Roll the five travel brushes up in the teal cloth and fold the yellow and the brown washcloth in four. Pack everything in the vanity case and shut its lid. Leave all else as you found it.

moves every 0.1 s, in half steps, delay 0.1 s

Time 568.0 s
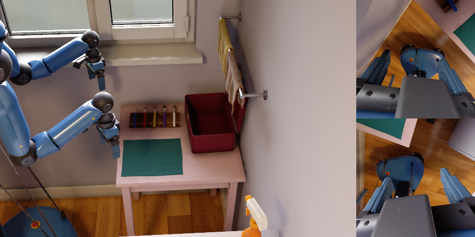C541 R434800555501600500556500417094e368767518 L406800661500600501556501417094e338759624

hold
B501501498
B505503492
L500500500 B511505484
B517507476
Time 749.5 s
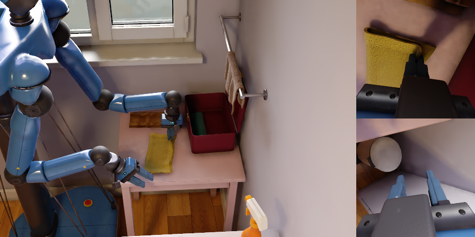C541 R470835545574567504567426504043e348809533 L490857630493600500600507507004e415807640

L511500501500502494518
L515498500501502487500
L517498502501500481500
L519498501501500479500
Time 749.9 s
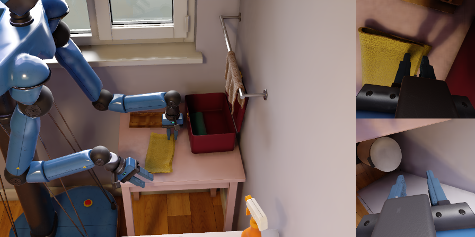C541 R470835545574567504567426504043e348809533 L492857631500600500600500506022e414808640

L519496501501500479500
L513496501500500485500
L504500499501500496503
L500500500
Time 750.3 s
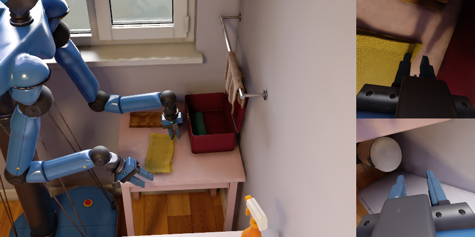C541 R470835545574567504567426504043e348809533 L496856631514599501599486506022e410809641

hold
hold
hold
R502492493499500498500 L498494501500502500500
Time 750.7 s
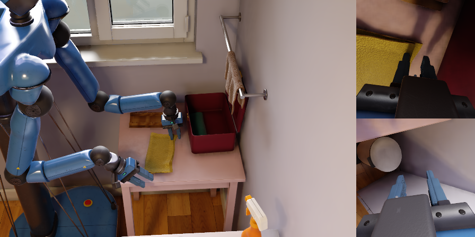C541 R470835545574567504567426504043e348809533 L496856631514599501599486506025e410809641

R506482484501500496500 L498486501500506500504
R511470472502500493500 L496476501502514499500
R515462463501500489500 L493470504502520499503
R515460465499500490500 L489478505502526501500
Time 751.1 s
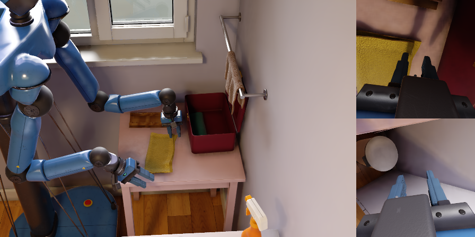C541 R472830540577564505564423504043e348810536 L495852631514599501599486498032e409809641

R515464469500500494500 L488488503502530501500
R514468474501500496500 L486494504501532502500
R512470476501500496500 L485496504501532504504
R510474477501500496500 L483496505501532504500
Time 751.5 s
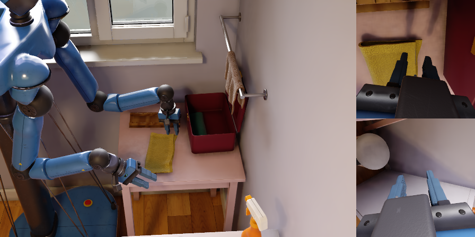C541 R475823534580560505560420504043e352811541 L492850632513599499596487475036e408810641

R509474479499500496500 L483496505501534502500
R509476481499500496500 L481498505501534502500
R508478483501500496500 L481498505501534504504
R508478483501502496500 L483498505501534504500
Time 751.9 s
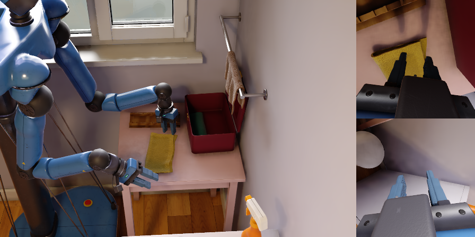C541 R477817529582558505558418504043e356812543 L488849633510599496587490451040e406811642

R510476485499502496500 L484500502501532504500
R509476485499500496500 L484500502501532502500
R509478485501500496500 L485498504501534502503
R509478485501500496500 L486500504501534502500
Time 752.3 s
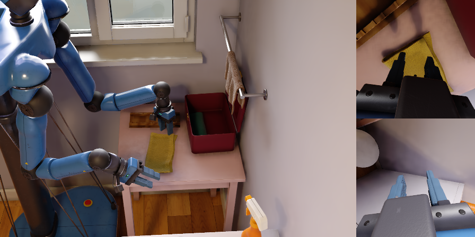C541 R479812526583555505555416503043e360813544 L485849634506600495572492431043e404811643

R509478485 L490502501498534501500
R510478485499500498500 L490502501498534499500
R511476487 L490502501498532499500
R509476487501500498500 L490506501498532501500
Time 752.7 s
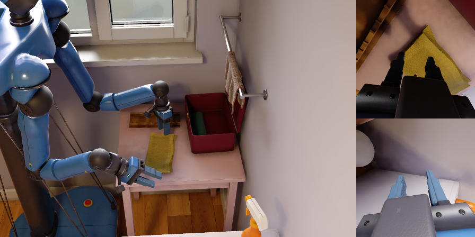C541 R481807522584553505553415503043e365814543 L482849634505600492551491415043e403812643

R509478487501500496500 L490506501498534501503
R510478489 L490506501498534499500
R510478489499500498500 L492508500498532499500
R510480489499500498500 L492508502498532499500
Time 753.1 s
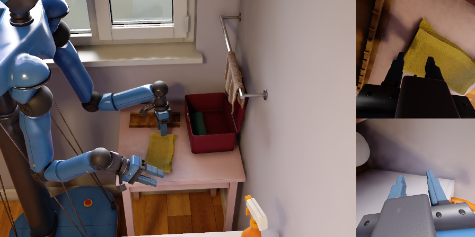C541 R483802520586551505551414503043e370815542 L480851634503599490528489404045e402812644

R508482492 L494508502498530499500
R505486495501500498500 L496506499498522501500
R503490497 L498504499500514500500
hold
